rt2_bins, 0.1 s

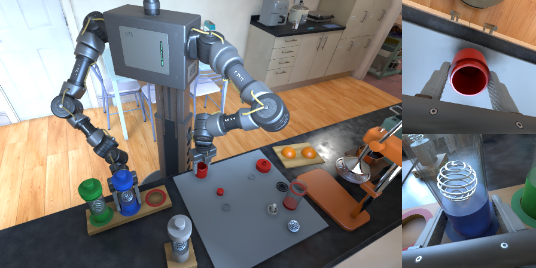R 552 123 40, 67 66 -35, 70 -71 0, 67. L 283 323 50, 0 0 -100, -77 64 0, 56. Base. Camera 945 514 835, -73 -22 -65, -34 94 5

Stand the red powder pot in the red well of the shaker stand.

0 128 128 128 128 128 128 85 131 126 132 128 128 137 138 128 128 128
